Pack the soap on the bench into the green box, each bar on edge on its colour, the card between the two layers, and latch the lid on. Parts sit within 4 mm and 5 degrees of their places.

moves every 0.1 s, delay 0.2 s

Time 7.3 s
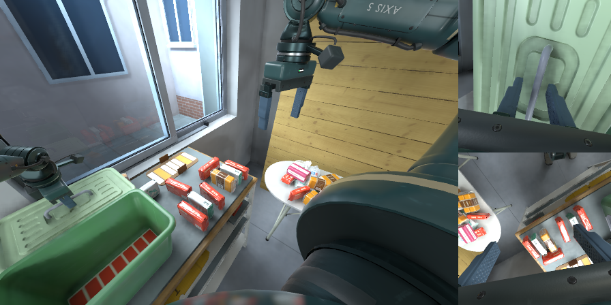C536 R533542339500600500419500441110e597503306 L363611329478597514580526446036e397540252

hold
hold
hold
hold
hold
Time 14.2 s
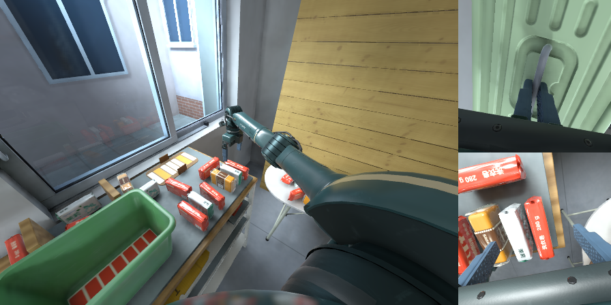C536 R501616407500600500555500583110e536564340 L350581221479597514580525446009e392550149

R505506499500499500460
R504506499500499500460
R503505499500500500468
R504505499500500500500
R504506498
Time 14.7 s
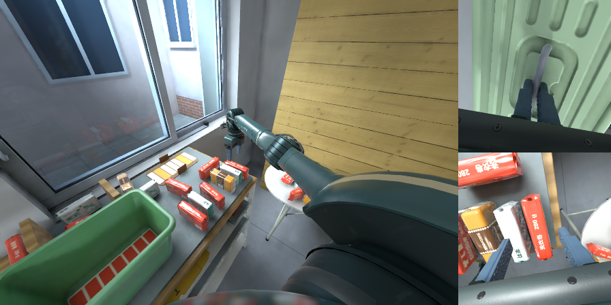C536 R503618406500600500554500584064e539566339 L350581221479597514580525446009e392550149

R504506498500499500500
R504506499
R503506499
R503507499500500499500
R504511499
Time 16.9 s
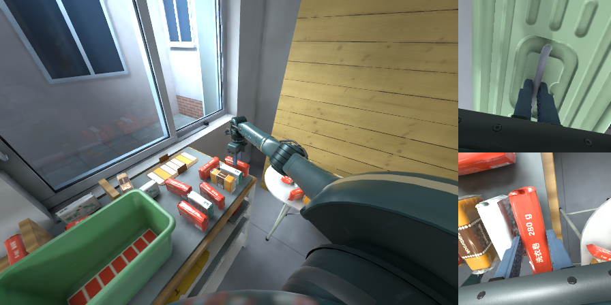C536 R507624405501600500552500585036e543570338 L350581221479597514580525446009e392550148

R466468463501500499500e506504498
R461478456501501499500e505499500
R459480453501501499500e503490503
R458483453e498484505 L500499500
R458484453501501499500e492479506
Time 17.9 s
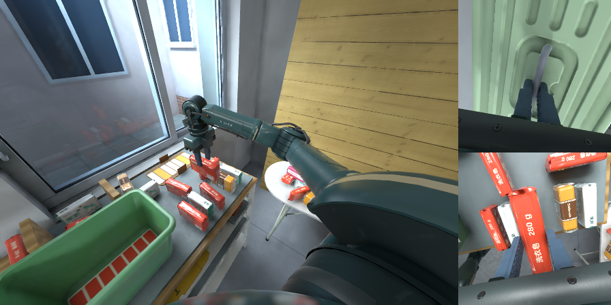C536 R472594362504600505554494584036e541558341 L350581221479597514580525446009e392550149

R458483452e460473495
R458486453501500499500e459480490
R458489453501501499500e456487486
R458492451501501499500e453487481 Le500504501
R461495454e455483478
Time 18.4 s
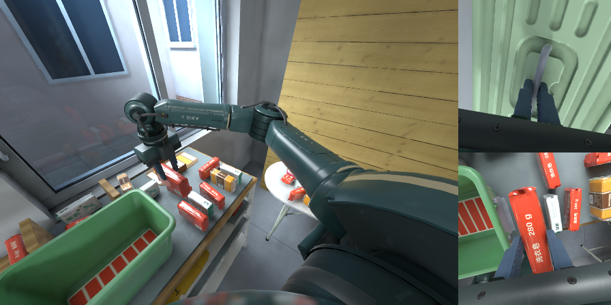C536 R450586336506599508555490583036e521543339 L350581221479597514580525446009e392550149

R469497463501500500500
R478497475501500500500
R489499488
R497499497
hold
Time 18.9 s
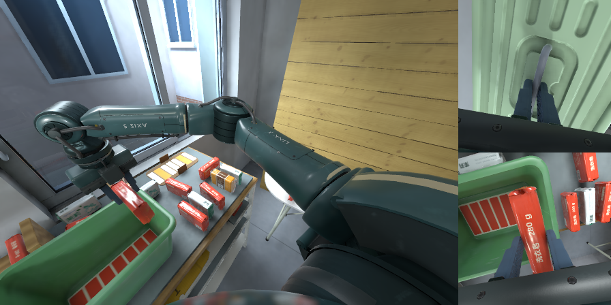C536 R432584314508599511556487582036e500537329 L350581221479597514580525446009e392551149

hold
R501516500
R501534500501500500500
R501546500501500499500
R500548500
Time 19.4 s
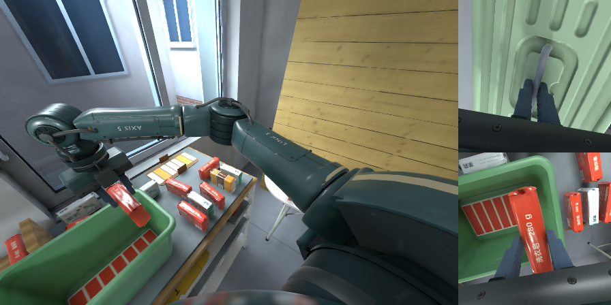C536 R431587313507599511556487582036e499538328 L350581221479597514580525446009e392551149

R501549500501499500500
R501546500501499500500
R501543499
R500539499
R500533500
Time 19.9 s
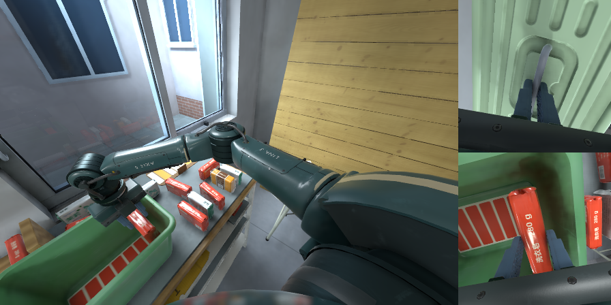C536 R431613313508599512555485582036e499552327 L350581221479597514580525446009e392551149

R501525501
R502518501
R502513500
R500506500
hold
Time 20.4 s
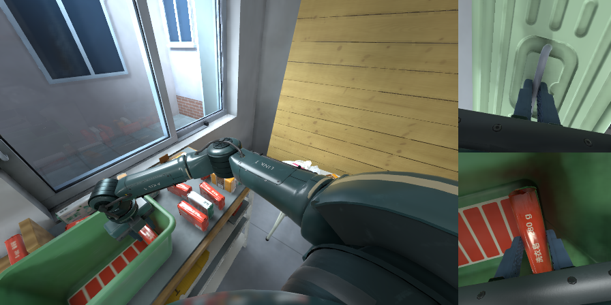C536 R431630314508599512555486582036e499560325 L350581221479597514580525446009e392551149

hold
hold
R501500500500500499510
R501500500500500499506
hold
hold
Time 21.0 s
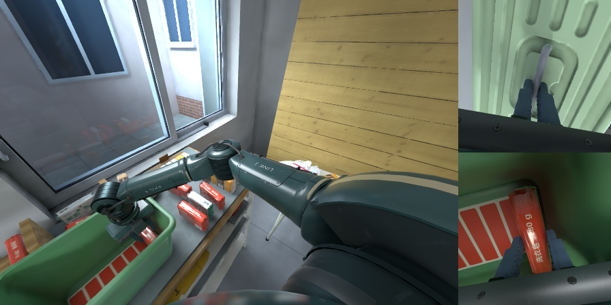C536 R431632314508599512555485582038e498561325 L350581221479597514580525446009e392551149

R499489500
R499470500500500501500
R500452501
R500441501
R505441506500501500507
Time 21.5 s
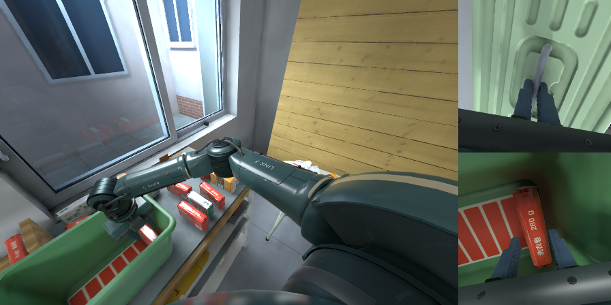C536 R431626314508599512555485582042e499558326 L350581221479597514580525446009e392551149

R514450516499501500500
R525466529498502501500
R535484541497503501500
R541497547497504502500
R542503548498504502500
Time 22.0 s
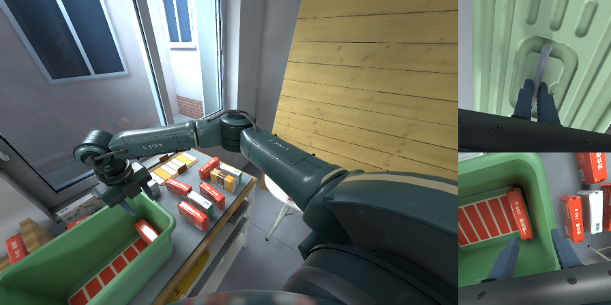C536 R437599321507599511557487581049e507544333 L350581221479597514580525446009e392551149

R542509547498504502500
R540518545498504501500
R539527544498503501500
R537532542498503502500
R532530535498503502500
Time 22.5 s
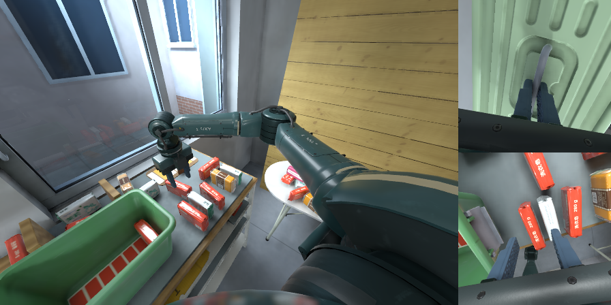C536 R459602347504600505563493577049e533547342 L350581221479597514580525446009e392551149

R524523526499502501500
R514514516500501500500
R505505507
R501501501
hold
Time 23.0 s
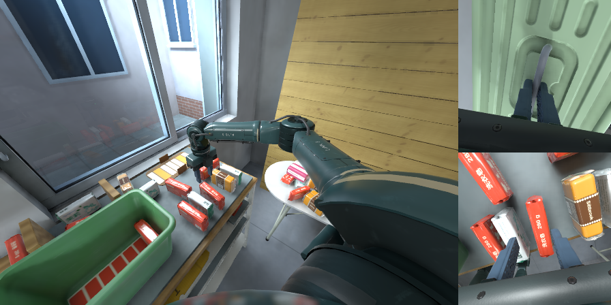C536 R474616364502600501566498575049e545553342 L350581221479597514580525446009e392551149

hold
hold
R506509497
R512519493500499500500
R513523493
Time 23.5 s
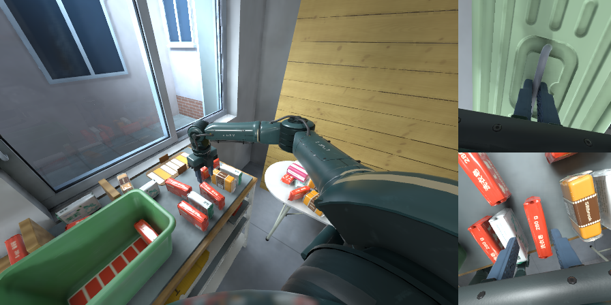C536 R474616364502600502566497575049e546553342 L350581221479597514580525446009e392551149

R510522495499499500500
R506520496499499500500
R503518498
R501517499
R501515500
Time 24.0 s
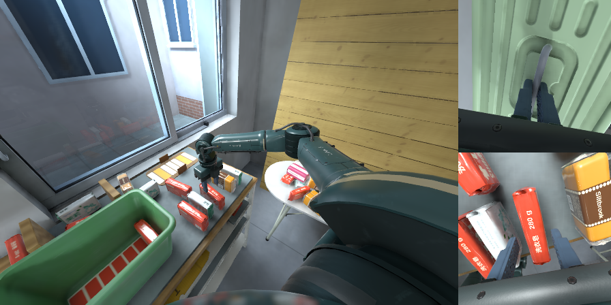C536 R480628361502600501565498576049e550557341 L350581221479597514580525446009e392551149

R500509500
R500503500
hold
R501500500500500500460
R500500500500500500460
R500500500500500500460
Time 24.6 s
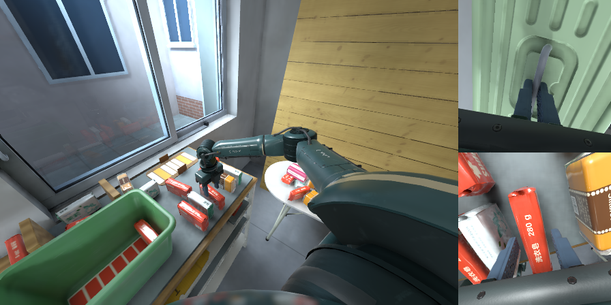C536 R480633361502600501564498576049e550560341 L350581221479597514580525446009e392551149

R500500500500500500461
hold
hold
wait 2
R500482500e502489502
R500464500e505481503
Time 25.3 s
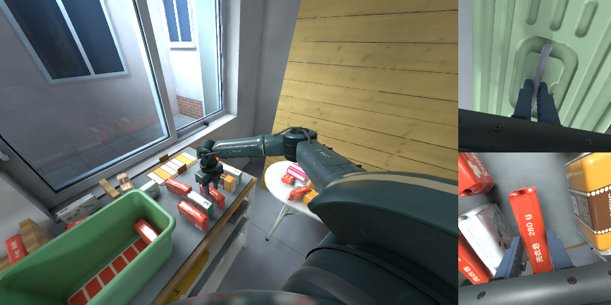C536 R480633361502600501564498576036e550560341 L350581221479597514580525446009e392551149

R496450498
R492444493
R483447485500499500500
R474455476501498499500
R467461469501498499500
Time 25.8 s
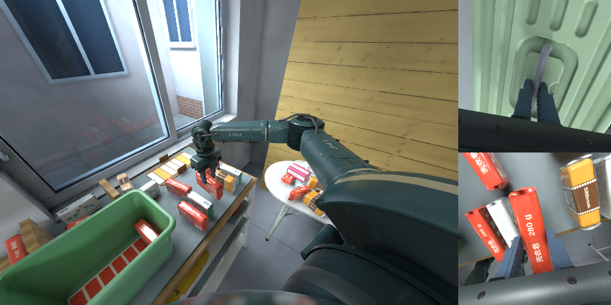C536 R478611359502600501565498576036e551552342 L350581221479597514580525446009e392551149

R465466466501498500500
R464470464501497500500
R463471463501497499500
R462476463501498499500
R460482461501498500500
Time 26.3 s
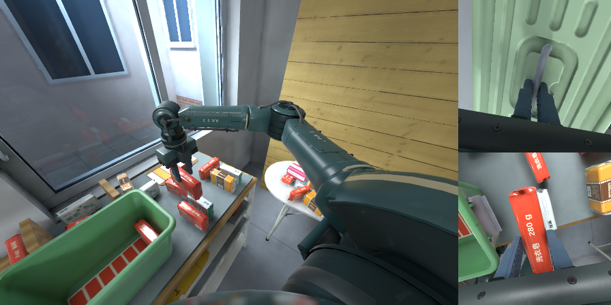C536 R460592341503600504561495579036e536543342 L350581221479597514580525446009e392551149

R459488459501497500500
R459493459501497499500
R460497460501498499500
R462498462501498500500
R470498470501498500500
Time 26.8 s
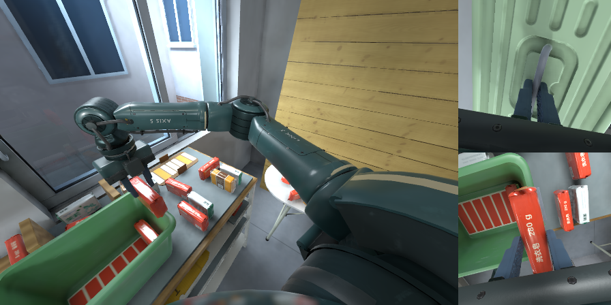C536 R438585318505600507558492581036e511538335 L350581221479597514580525446009e392551149

R479499479501498500500
R489499489
hold
hold
hold
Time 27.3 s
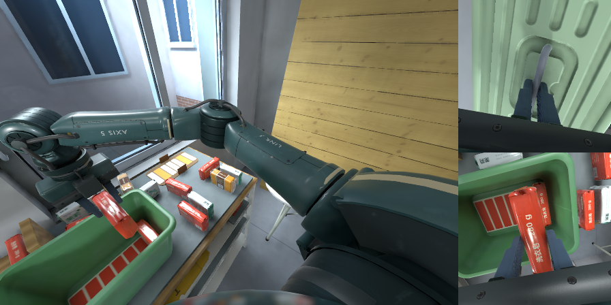C536 R426585306505599509555490583036e495537324 L350581221479597514580525446009e392551149

hold
R500516500
R500533500
R500544500
R500548499
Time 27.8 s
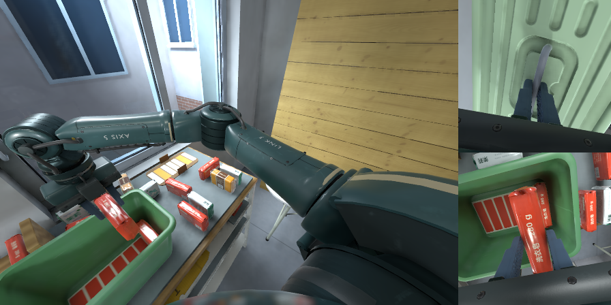C536 R426590306505600509555490583036e495539325 L350581221479597514580525446009e392551149

R501548499
R501546499
R500542499
R500538499
R501530500
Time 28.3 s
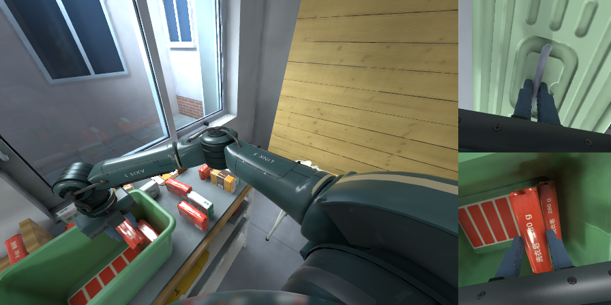C536 R426616306505600508555490583036e495552324 L350581221479597514580525446009e392551149

R502522501
R502516503
R503512503
R502506502
hold
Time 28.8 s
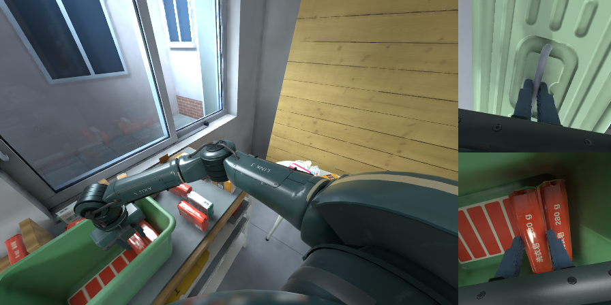C536 R426630307505600508554491583036e495560322 L350581221479597514580525446009e392551149

hold
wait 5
R500499499500500500510
R500499499500500500506
hold
hold
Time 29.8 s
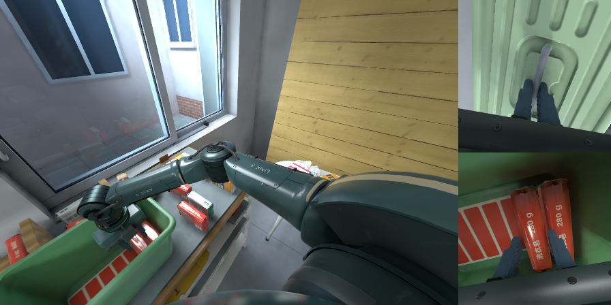C536 R426631307505600508555491583044e495561322 L350581221479597514580525446009e392551149

hold
hold
hold
hold
R501490501
R502472502
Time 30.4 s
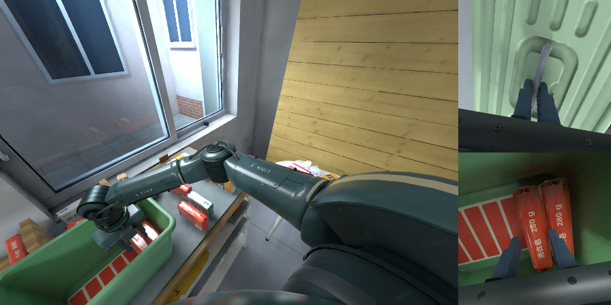C536 R426631307505600508555491583042e495561323 L350581221479597514580525446009e392551149

R505456505
R509446510
R514446515499500500500
R518452518498499501500
R525466524
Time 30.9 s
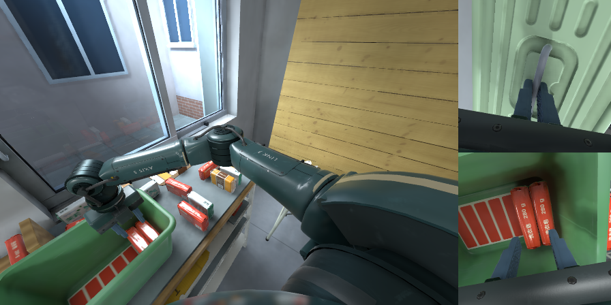C536 R430610310504600508555491583042e498552327 L350581221479597514580525446009e392551149

R534484534498499501500
R541498541498499501500
R544505542498499501500
R538516535498499501500e543505512
R526530524
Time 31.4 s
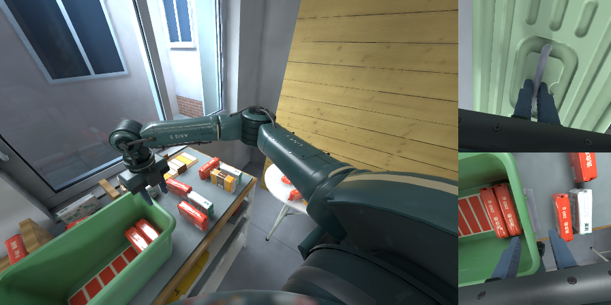C536 R447599327503600504554495584042e517545338 L350581221479597514580525446009e392551149

R516537515499499500500
R509534508
R504523504
R501510501
hold
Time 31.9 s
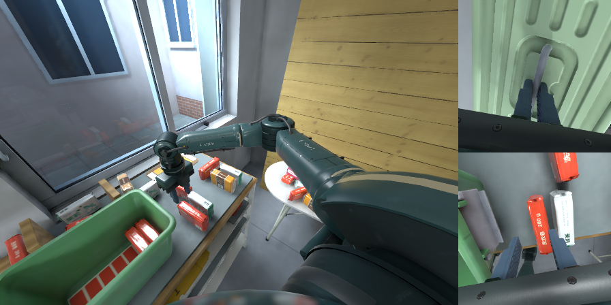C536 R458615337502600502552498585042e532551341 L350581221479597514580525446009e392551149

hold
R507510498
R513520496
R513523496
R511522498
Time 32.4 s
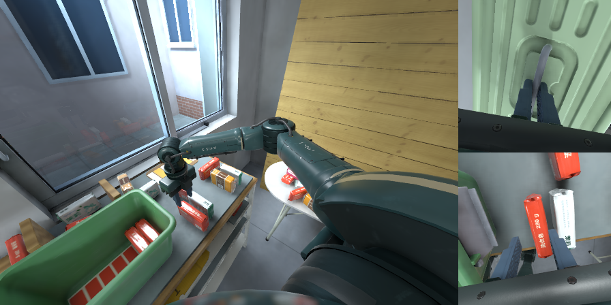C536 R460619337502600502552498585042e533553341 L350582221479597514580525446009e392551149

R507520499500499500500
R504519499
R502517499
R501515499
R500509500
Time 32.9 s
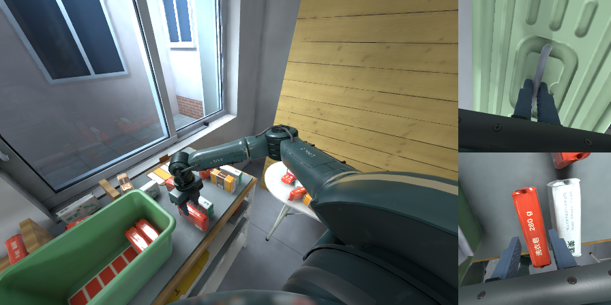C536 R464630336502600502551498586042e537559341 L350581221479597514580525446009e392551149

hold
R500500500
R500500500500500500460
R500500500500500500460
R500500500500500500461
hold
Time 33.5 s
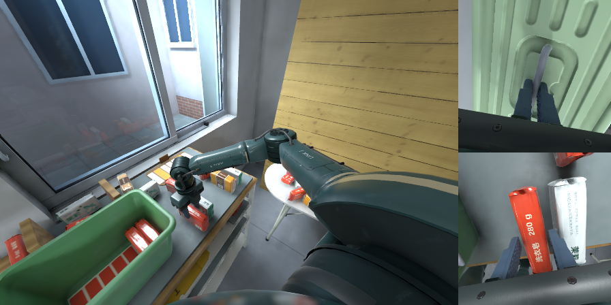C536 R464634336502600502551498586039e536561341 L350581221479597514580525446009e392551149

hold
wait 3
R500482500
R500464500
R499450500
R499442500
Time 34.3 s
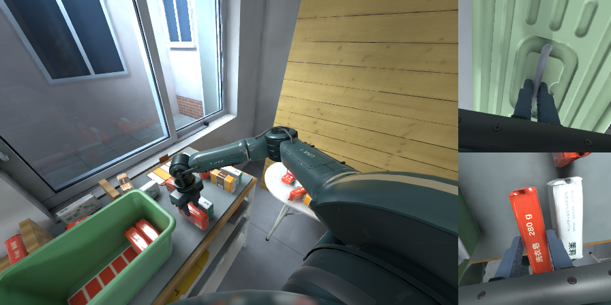C536 R464629336502600502551498586036e537559341 L350581221479597514580525446009e392551149

R498440500e501470503
R498442500
R497444498
R492448494
R480461484
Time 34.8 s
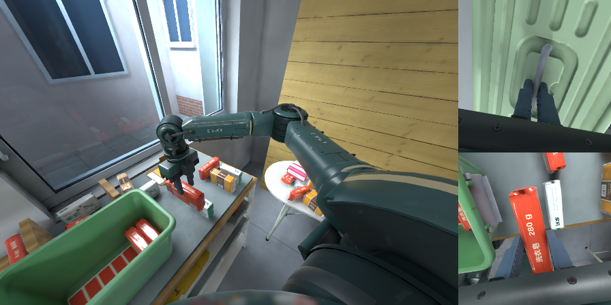C536 R463598336502600502552497586036e538545342 L350581221479597514580525446009e392551149

R467474473501501499500
R460487466
R457496464501501500500
R456501463501501500500
R456502462501501500500
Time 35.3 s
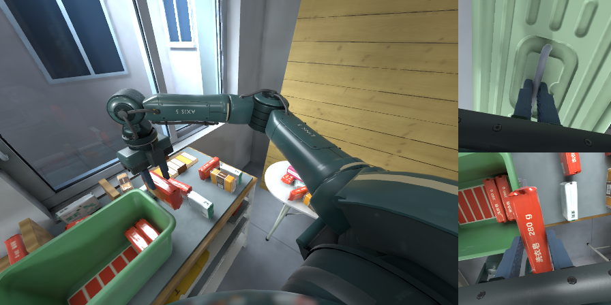C536 R449582323503600503553495585036e523536339 L350581221479597514580525446009e392551149

R457503463501501500500
R459504465501501500500
R467503472501501500500
R478502481
R490501491
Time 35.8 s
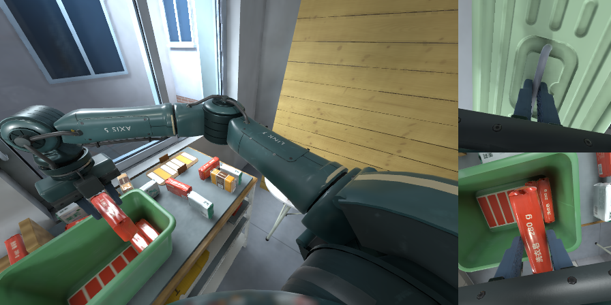C536 R425584302504600506555493584036e497535326 L350581221479597514580525446009e392551149

R498500498
hold
hold
R500515500
R500532500
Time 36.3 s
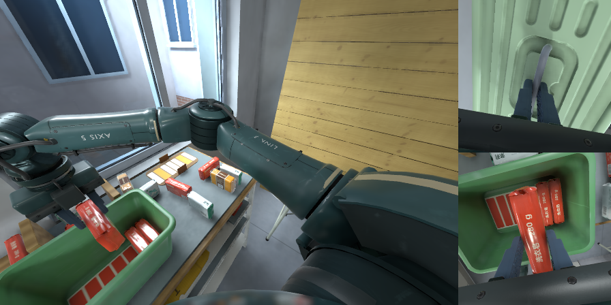C536 R421585299503600506555493583036e491536320 L350581221479597514580525446009e392551149

R501544500
R501547500
R501548499
R500544500
R501541500
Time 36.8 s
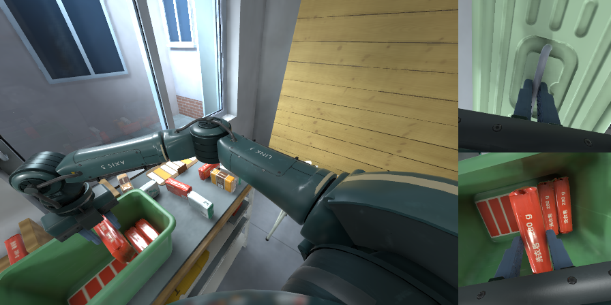C536 R421605299503600506555493583036e491545321 L350581221479597514580525446009e392551149

R501538500
R501531500
R501523501
R502516501
R502511501
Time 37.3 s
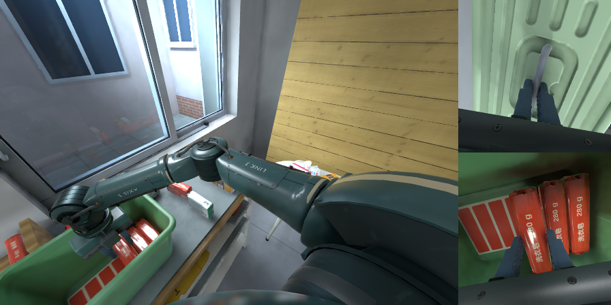C536 R421626299503600506554493584036e490556319 L350581221479597514580525446009e392551149

R501506501
hold
hold
hold
R500499500500500500510
R500499500500500500506
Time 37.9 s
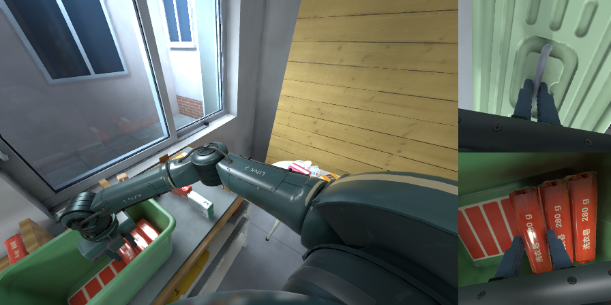C536 R422631300503600506554494584036e491559319 L350581221479597514580525446009e392551149

hold
hold
R500490500
R500472500
R500455500
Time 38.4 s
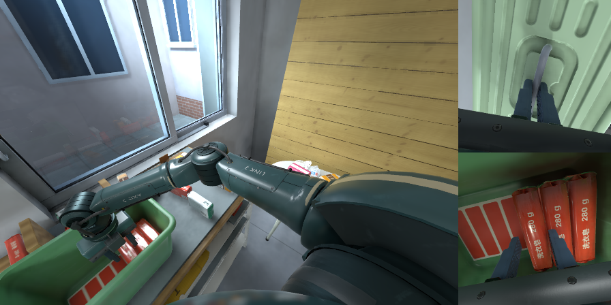C536 R422630300503600506554493584042e491559319 L350581221479597514580525446009e392551149

R500443501
R500447501
R500458500
R500474500
hold
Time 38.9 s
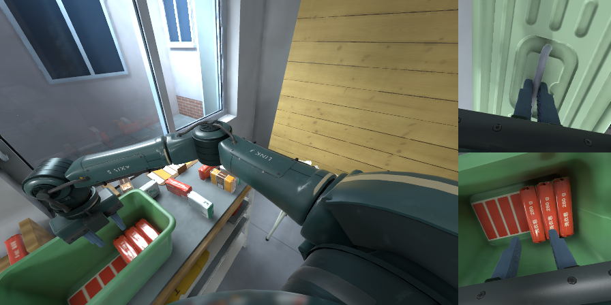C536 R422605300503600506555493584042e491547322 L350581221479597514580525446009e392551149

R500499500
hold
R500500500
B499500503
B499500512
B500501525
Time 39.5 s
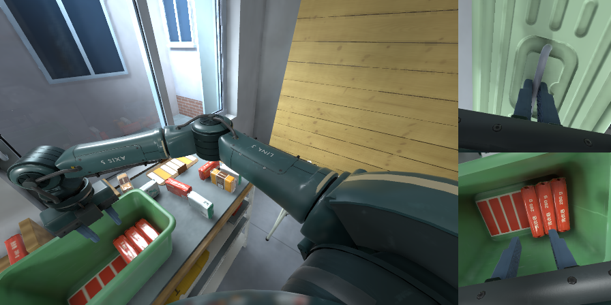C536 R422600300503600506555493583042e491543322 L350581221479597514580525446009e392551149

B500502538
B500502549
B500502558
B499503565
B499503569
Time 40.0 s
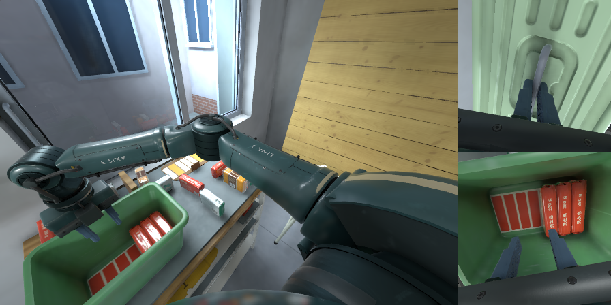C536 R422600300503600506555493583042e492543322 L350581221479597514580525446009e392551149

B499503574
B500503575
B500503573
B499503568
B499502562
